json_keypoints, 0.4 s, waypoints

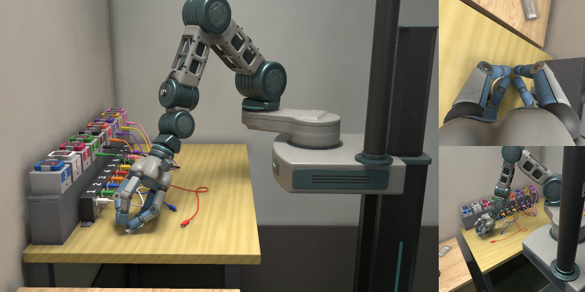R 524 289 26, 37 57 -74, 90 -42 13, 15, tips 0 -16 157, 18 0 157, 0 17 157, -18 0 157. Base. Camera 267 1257 479, 5 -96 -27, -100 -5 0
{"arm": {"points": [478.8, 221.5, 114.5, 508.1, 296.7, 24.0, 539.3, 282.0, 28.5], "thumb": [0.0, -16.5, 157.0], "index": [17.7, 0.0, 157.4], "middle": [0.0, 17.3, 157.4], "ring": [-17.7, 0.0, 157.4]}, "base": [0.0, 0.0, 0.000]}

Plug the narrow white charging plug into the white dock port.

{"arm": {"points": [477.0, 216.2, 113.5, 503.2, 292.7, 23.0, 536.6, 278.0, 27.7], "thumb": [0.0, -17.6, 157.6], "index": [17.9, 0.0, 157.4], "middle": [0.0, 17.5, 157.8], "ring": [-17.5, 0.0, 157.5]}}
